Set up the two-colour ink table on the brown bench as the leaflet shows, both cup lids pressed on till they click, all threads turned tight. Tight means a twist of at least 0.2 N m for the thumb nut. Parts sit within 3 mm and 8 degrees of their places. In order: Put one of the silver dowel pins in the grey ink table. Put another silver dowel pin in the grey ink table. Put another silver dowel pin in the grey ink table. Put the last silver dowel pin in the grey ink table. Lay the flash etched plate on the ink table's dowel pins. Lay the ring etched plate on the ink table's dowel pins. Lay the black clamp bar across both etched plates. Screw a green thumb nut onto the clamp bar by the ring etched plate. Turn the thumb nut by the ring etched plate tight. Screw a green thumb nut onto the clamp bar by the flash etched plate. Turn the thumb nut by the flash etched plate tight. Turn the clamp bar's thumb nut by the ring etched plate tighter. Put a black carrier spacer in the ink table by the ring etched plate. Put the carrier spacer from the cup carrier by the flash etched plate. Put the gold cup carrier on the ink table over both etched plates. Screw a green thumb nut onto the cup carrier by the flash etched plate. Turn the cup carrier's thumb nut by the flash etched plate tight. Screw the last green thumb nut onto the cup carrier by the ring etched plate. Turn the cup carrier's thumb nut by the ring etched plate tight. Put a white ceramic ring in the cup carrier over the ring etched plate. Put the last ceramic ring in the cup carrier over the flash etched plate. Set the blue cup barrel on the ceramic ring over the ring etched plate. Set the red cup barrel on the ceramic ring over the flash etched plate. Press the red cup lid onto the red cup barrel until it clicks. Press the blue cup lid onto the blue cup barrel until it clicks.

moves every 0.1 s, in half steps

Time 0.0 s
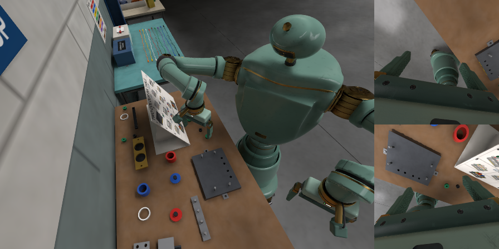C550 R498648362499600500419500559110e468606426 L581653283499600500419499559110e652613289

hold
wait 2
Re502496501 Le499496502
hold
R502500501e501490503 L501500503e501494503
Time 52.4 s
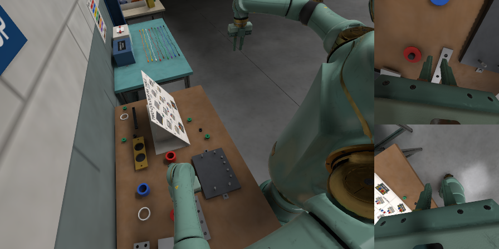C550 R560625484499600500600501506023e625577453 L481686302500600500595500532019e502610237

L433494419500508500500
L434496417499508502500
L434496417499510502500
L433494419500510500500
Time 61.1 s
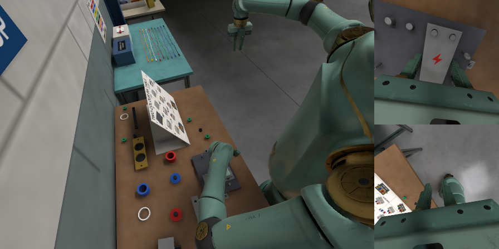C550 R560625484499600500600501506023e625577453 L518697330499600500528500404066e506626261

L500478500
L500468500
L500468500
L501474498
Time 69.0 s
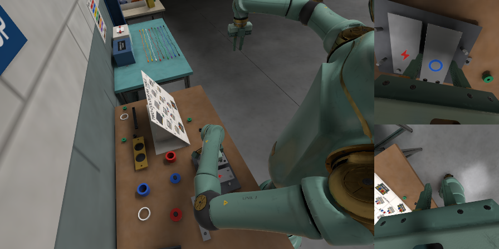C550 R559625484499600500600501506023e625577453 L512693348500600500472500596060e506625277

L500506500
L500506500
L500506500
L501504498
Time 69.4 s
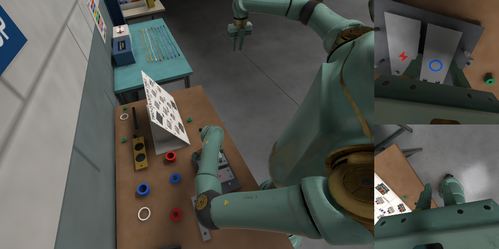C550 R559625484499600500600501506023e625577453 L512695348500600500472500596060e506626278

L501504498
L500506500
L502506501
L502506501
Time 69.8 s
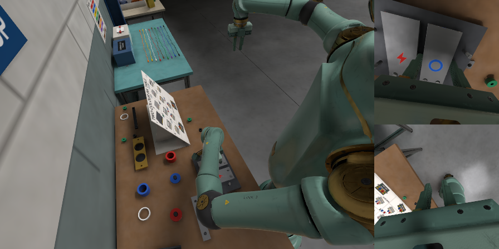C550 R559625484499600500600501506023e625577453 L512697348500600500472500596060e507627278

L500504500
hold
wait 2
L500496500
hold
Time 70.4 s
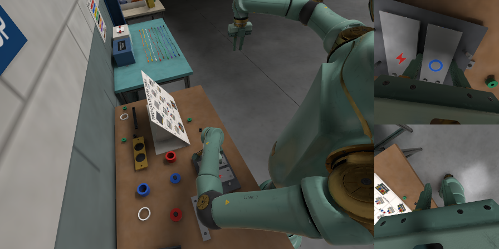C550 R560625484499600500600501506023e625577453 L512697348500600500472500596060e507627278

hold
hold
L500500500500500500510
L500500500500500500506
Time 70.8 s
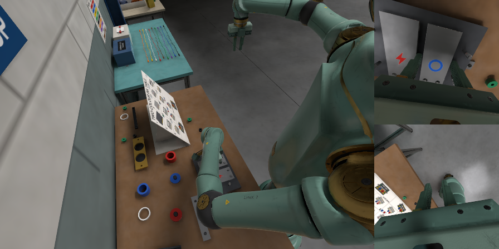C550 R560625483499600500600501506023e625577453 L512697348500600500472500596064e507627278

hold
hold
L501496498
L501490498
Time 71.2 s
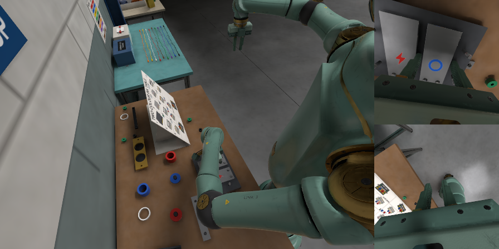C550 R560625484499600500600501506023e625577453 L512697348500600500472500596066e507627278

L501484498
L501474498
L498464492
L493458476500494500500
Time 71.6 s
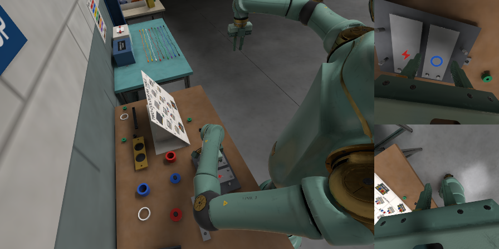C550 R560625484499600500600501506023e625577453 L512690347500600500471500596066e505624277

L487458454500490500500
L479460431500488500500
L475464417500486500500
L474468412498486499500
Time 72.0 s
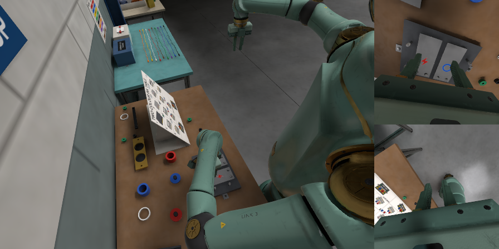C550 R559625483499600500600501506023e625577453 L507682332500600501462499592066e501619263

L471470408498486499500
L472470407498486499500
L474474412498486499500
L478480421498486499500
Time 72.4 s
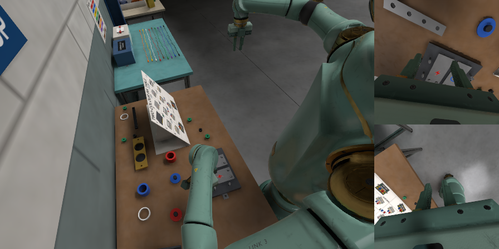C550 R560625483499600500600501506023e625577453 L502676314500600500453499588066e500612243

L481490435500490500500
L486504455500494500500
L493510476498496499500
L499506490
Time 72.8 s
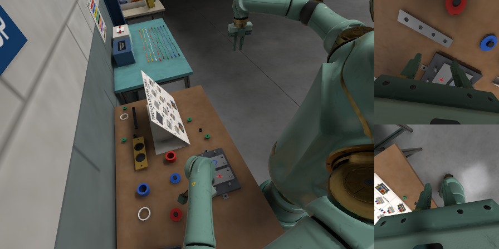C550 R560625483499600500600501506023e625577453 L499676304500600500448500585066e503608233

hold
hold
hold
R501490498e500498500 L500492500e500492500
R500476500e498492499 L500478500e503478499
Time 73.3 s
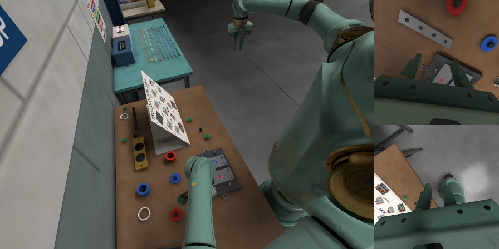C550 R560625483499600500600501506023e625576453 L499676304500600500448500586066e503608233

R500466500e498482499 L500466500e503464499
R501470498e498480499 L501468498e500464500
R501480498e498490499 L501480498e500476500
R500494500e498502499
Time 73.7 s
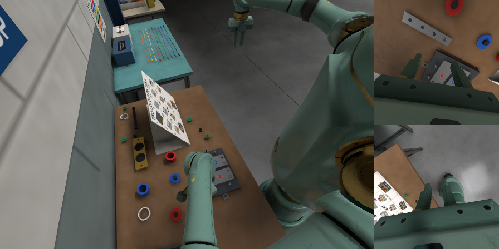C550 R560618483499600500600501506023e624573452 L499669304500600500448500586066e503601233

hold
hold
hold
hold
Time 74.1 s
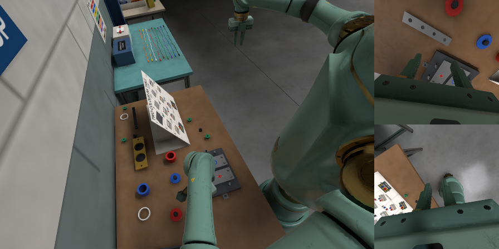C550 R560618483499600500600501506023e624574452 L499670304500600500448500586066e503601233

B501499503
L500500500 B503495512
B505489525
B508483538
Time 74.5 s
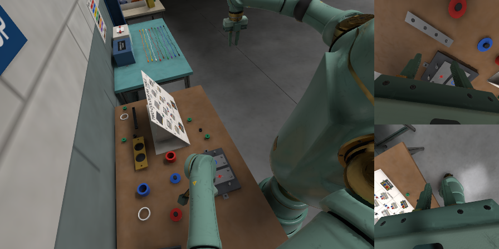C550 R553618484499600500599501510023e619574456 L499670302500600500445500583066e506601232

B511478550
B514474560
B516471567
B517469571
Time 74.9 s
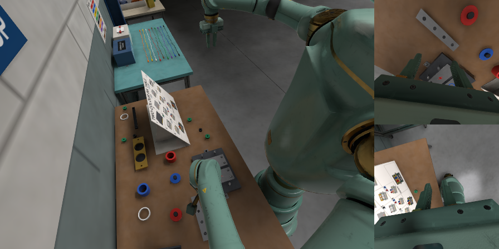C550 R524618486499600500596501527023e594574469 L503670298500600500431500573066e522601229

B517468574
B517468574
B517469571
B516472564
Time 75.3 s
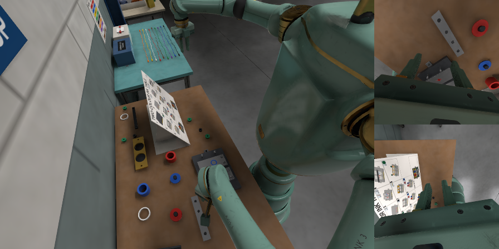C550 R483618480499600500587501550023e559574480 L509670292500600500416500553066e542601230

B514475558
B511479548
B508484536
B505490522
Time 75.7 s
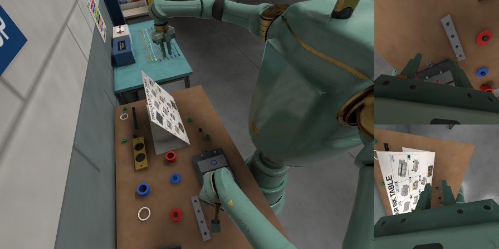C550 R462618472500600500579500561023e535574482 L512670289500600500409500542066e555601233

B502496510
B500496509
B498491519
B498484532
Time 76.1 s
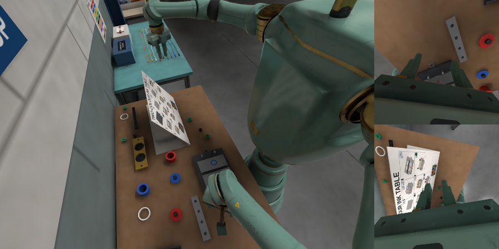C550 R456618468499600500576501565023e528574483 L516670288500600500407500537066e560601234

B498478543
B497473554
B496468563
B497465570
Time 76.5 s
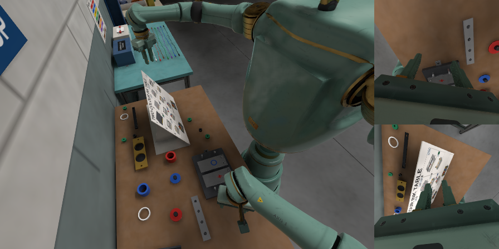C550 R438618457499600500564501577023e508574483 L528670290500600500402500521066e579601243

B497464574
B497464573
B497464572
B497466567
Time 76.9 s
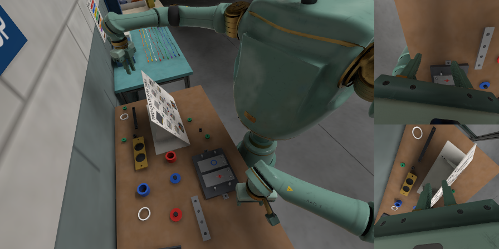C550 R418618437500600500545501589023e481574478 L542670294500600500400500499066e603601259

B497470559
B497474552
B497480540
B498486527
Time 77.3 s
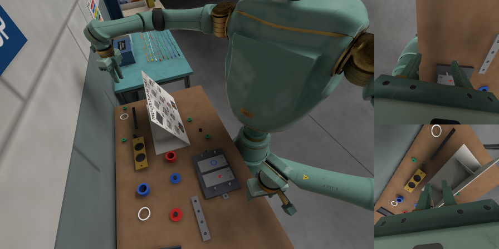C550 R408618423500600499533501594023e462574471 L551670298500600500401500485066e618601274

B499493513
B499497508
B496495514
B491490527
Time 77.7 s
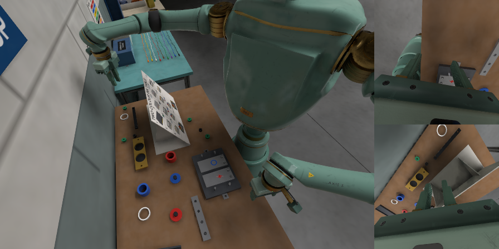C550 R406618417500600500528500596023e458574468 L555670299500600500402500480066e622601279

B487485540
B483481552
B481478560
B479475567
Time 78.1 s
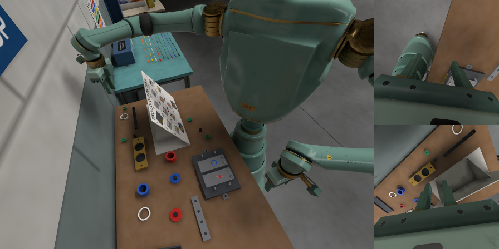C550 R405618403500600499514501599023e448574460 L569670308500600500406500466066e639601298

B478473572
B477471575
B478472573
B479474569
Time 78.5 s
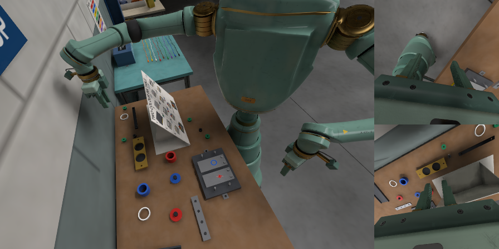C550 R406618381500600499492501600023e436574446 L587669324500600500416500446066e658601329

B480476563
B483479556
B486484545
B490489531
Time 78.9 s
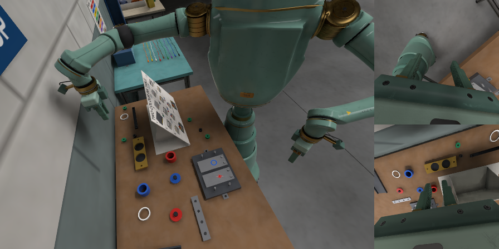C550 R411618362500600499474501596023e429574433 L599669339500600500427500432066e667601355

B494493518
hold
hold
hold
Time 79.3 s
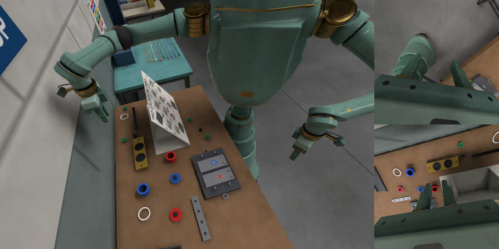C550 R412618360500600499472501596023e428574430 L600670341500600500428500430066e668601361

hold
hold
R496512519500496500509
R493528537500490500500
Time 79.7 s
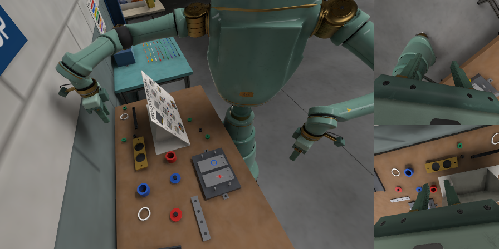C550 R411620363500600499470500595032e428574432 L600670341500600500428500431066e668601361

R491538552500480500500
R488546562500470500500
R487550568498464499500
R487550568498464499500
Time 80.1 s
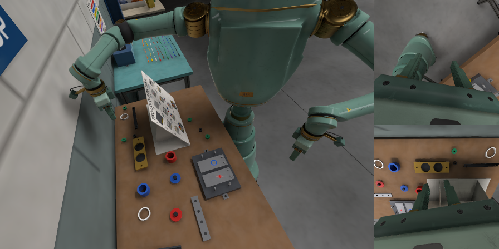C550 R408631376500600499449501586032e427574445 L600670341500600500428500431066e668601361

R488550567501464498500
R487550568501464498500
R487550568500464500500
R487550568498464499500
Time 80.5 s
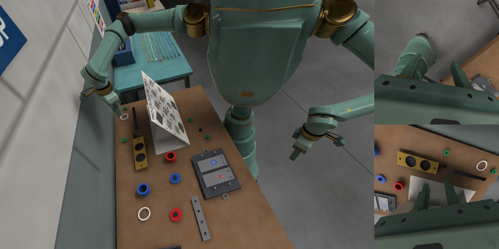C550 R406642391500600499427501568032e428570457 L600670341500600500428500431066e668601361

R485550567498464499500
R487550568500464500500
R487550568500464500500
R488550567500464500500
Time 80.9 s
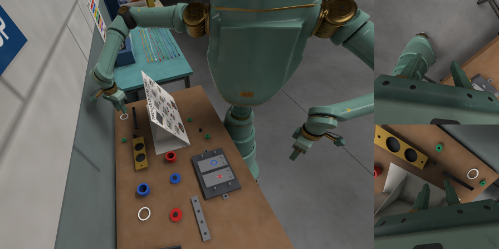C550 R402654406500600499411501546032e429566464 L600670341500600500428500431066e668601361

R487550568500464500500
R485550567500464500500
R487552568500464500500
R486550566498464499500
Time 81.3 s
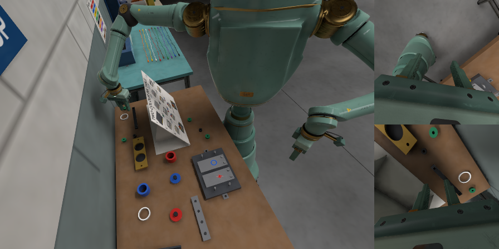C550 R400666421501600499402501520032e430565468 L600670341500600500428500431066e668601361

R487550568498462499500
R488550567499462502500
R488554567499464502500
R487554564500464500500
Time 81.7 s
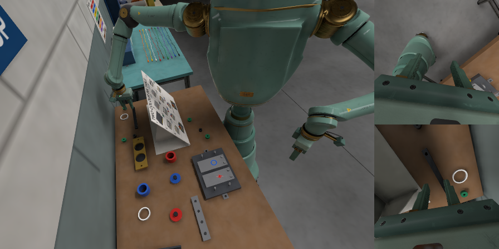C550 R397678435501600498400501492032e430566468 L600670341500600500428500431066e668601361

R487554559500464500500
R491550550500468500500
R492540535499478502500
R495528520499488502500
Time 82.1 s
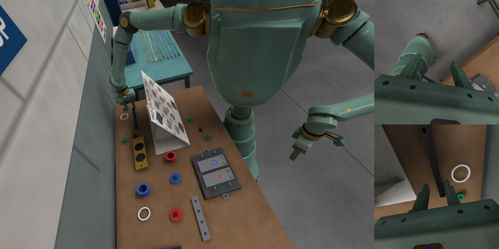C550 R394688445501600498404500472032e429572464 L600670341500600500428500431066e668601361

R500514509502494501500
R501504503
R500500500500500500500
hold
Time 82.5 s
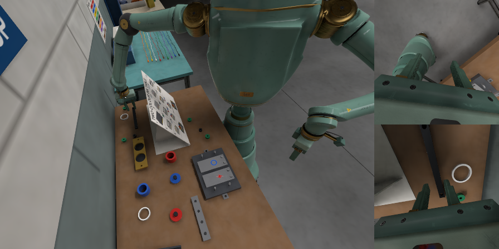C550 R394689445500600499404500471032e429573463 L600670341500600500428500431066e668601361

hold
R504512484
R510528469
R509546471
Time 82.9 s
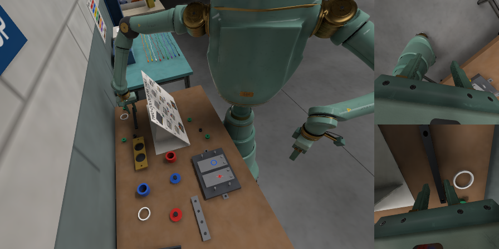C550 R396693441501600499404500471032e429576461 L600670341500600500428500431066e668601361

R505554480
R502546488
R501526498
R501510503
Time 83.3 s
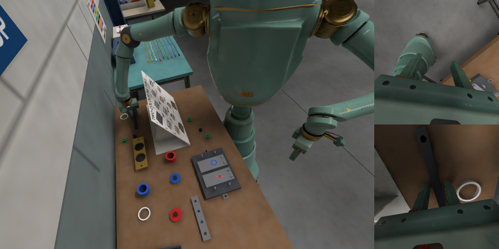C550 R396701439501600499404500471032e429584454 L600670341500600500428500431066e668601361

hold
R500500500
hold
R500500500500500500467
hold
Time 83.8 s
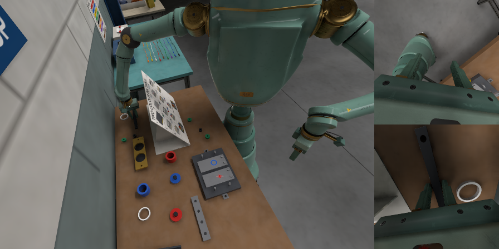C550 R396702439500600499404500471024e429584454 L600670341500600500428500431066e668601361

hold
hold
R501496498
R503480495
R506462485
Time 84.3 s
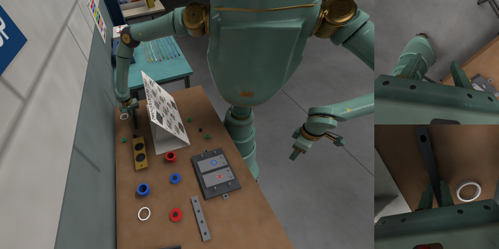C550 R396700438500600499404500471017e428583455 L600670341500600500428500431066e668601361

R514456458
R523458430
R529466411
R531474403500500500500
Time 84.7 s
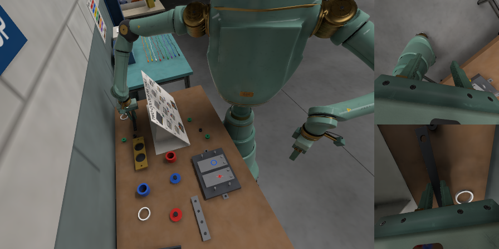C550 R401692425500600499404500471017e428578457 L600670341500600500428500431066e668601361

R534478398
R533482399
R534484398e498510451
R536484399
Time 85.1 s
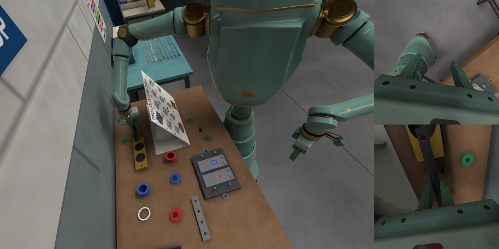C550 R408688403501600499404500471017e427580449 L600670341500600500428500431066e668601361

R535484396
R534486402
R533484399
R534484398
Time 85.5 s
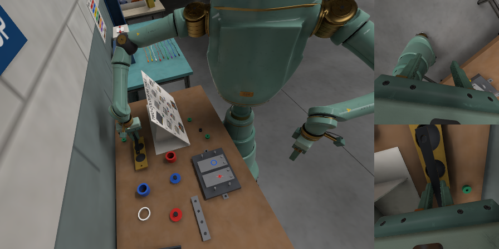C550 R415685380501600499404501471017e429584435 L600670341500600500428500431066e668601361

R534484398499500502500e516510422
R536484399
R536484399
R540484403
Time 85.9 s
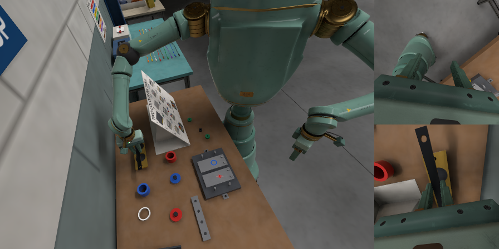C550 R423682358500600499404500471017e433586417 L600670341500600500428500431066e668601361

R549486408
R561488415
R573490426
R587490439e535498442
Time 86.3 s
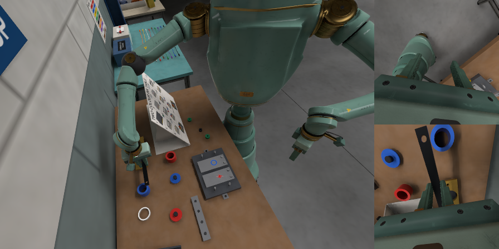C550 R436679339500600499404500471017e442589402 L600670341500600500428500431066e668601361

R596494460e528492454
R600498476
R603500491
R608502503
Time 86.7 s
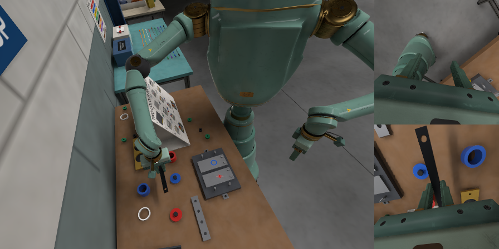C550 R458679332500600499404500471017e447588394 L600670341500600500428500431066e668601361

R608504512
R605504517
R605506517e528496470
R605506517500502500500
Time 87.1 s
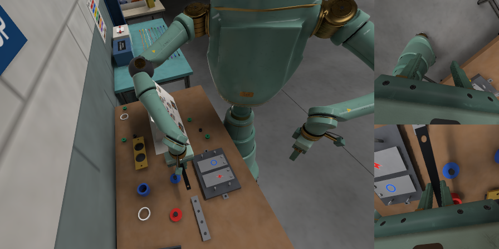C550 R482681335500600498404500471017e452587389 L600670341500600500428500431066e668601361

R608504516
R608506516
R605508517
R602510518
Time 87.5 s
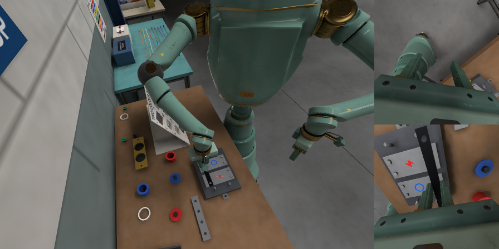C550 R505683339500600498404500472017e462589382 L600670341500600500428500431066e668601361

R591514514
R574516511
R550516509
R528514504
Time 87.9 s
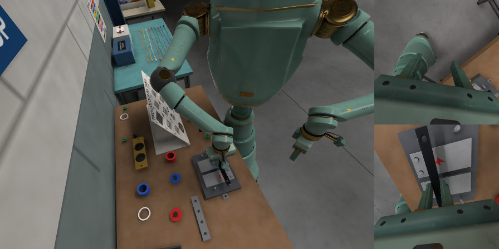C550 R522687341500600499404500472017e472593377 L601670341500600500428500431066e668601360

R511510501
R503502502
hold
hold
